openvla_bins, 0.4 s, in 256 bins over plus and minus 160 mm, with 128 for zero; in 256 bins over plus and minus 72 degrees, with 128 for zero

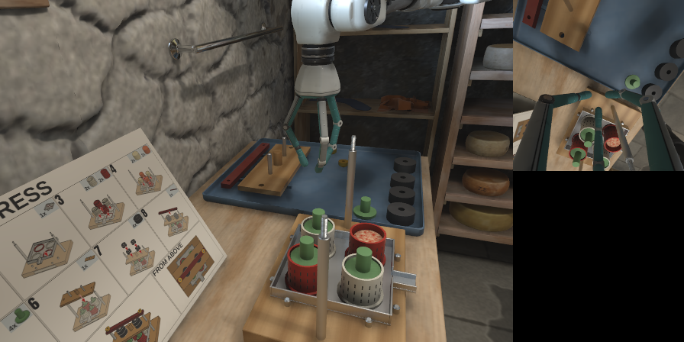R 125 -17 716, 6 90 43, 90 14 -41, 32, tips 0 -22 200, 19 11 199, -19 11 200. Base. Camera 453, -6 -90 -43

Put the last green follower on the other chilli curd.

187 153 145 128 135 132 47 128 128 128 128 128 128 128 128 128 128 128 128
